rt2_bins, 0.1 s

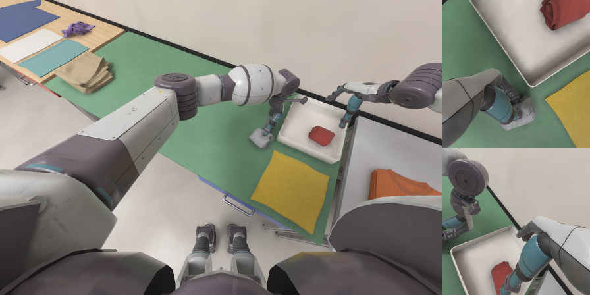R 535 -482 1025, 0 0 -100, 100 1 0, 119, tips 21 -14 152, 30 128 154, 6 130 155. L 534 -234 854, -66 39 -64, -55 33 77, 10, tips 21 -42 154, 30 -72 155, 5 -73 155. Base. Head 0 63. Camera 111 0 1514, 45 0 -89, 0 -100 0

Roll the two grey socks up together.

0 128 128 128 128 128 128 0 128 128 128 128 128 128 128 128 128 129 127 127 128 129 129 255 128 128 128 128 128 128 128 128 128 128 128 128 128 128
